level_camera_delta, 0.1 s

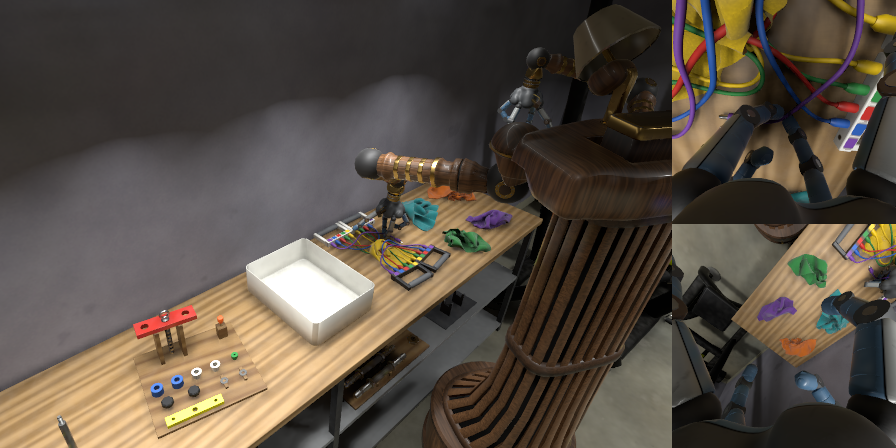R 780 644 1766, 0 100 0, -70 0 71, 163, tips 0 -148 155, 79 1 179, 0 35 132, -80 0 179. L 288 1150 1728, -8 100 -1, -98 -8 -16, 163, tips 0 149 155, 14 1 180, 0 -34 132, -9 1 180. Base. Camera 1170, 3 54 84, 100 -5 0

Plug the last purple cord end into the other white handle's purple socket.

R500500499500500500499t500500500i501501500m500500500r500500500 L500501505500485501500t500500500i497499499m500501500r504501499 B500500500
